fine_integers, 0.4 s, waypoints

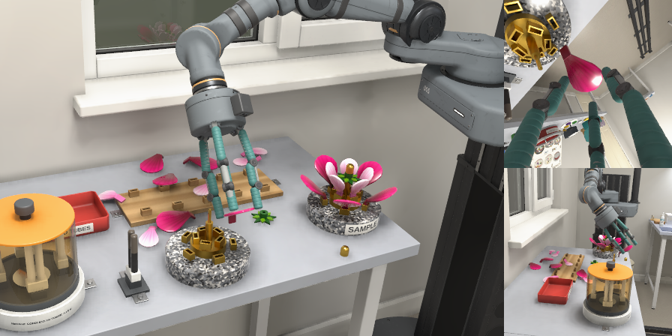R 665 240 160, -10 67 -74, -99 -15 -1, 64. Base. Camera 950 1155 746, -28 -84 -47, -96 28 7
66452,23962,15983,-19398,16611,7447,6352,0,0,0

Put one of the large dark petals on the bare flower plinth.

68208,26852,12389,-19806,14996,7149,5168,-1,0,0
